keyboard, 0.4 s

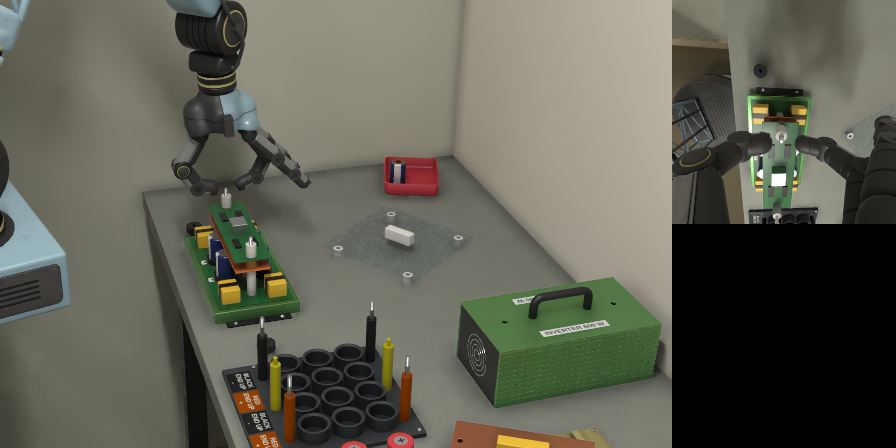R -159 804 1619, 6 100 2, 95 -6 30, 26, tips 0 -26 158, 30 118 163, 0 23 160, -30 119 162. Base. Camera 922, 1 47 88, 100 -2 0

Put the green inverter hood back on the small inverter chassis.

> r6 index 0 3 -2 ring 0 2 -2
